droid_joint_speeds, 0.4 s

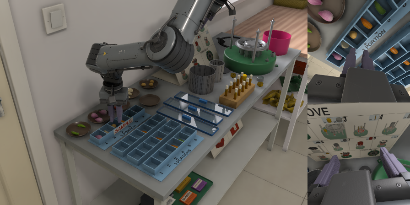R joints 6 64 -40 133 -53 -64 110, 349 -278 255, 48 -7 -87, 8 -99 12, 94. L joints -4 42 -12 86 -68 -46 20, 327 404 72, 0 -1 -100, -86 -51 1, 17. Torso joints 627. Base. Camera -356 1075 739, 51 -67 -53, -80 -60 0

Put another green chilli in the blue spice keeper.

[0.00, 0.00, 0.00, 0.00, 0.00, 0.00, 0.00, 0.00, 0.60, -0.35, 0.31, -0.86, 0.00, -0.29, 1.07, 0.82, 0.000, 0.000, 0.000, 0.000]
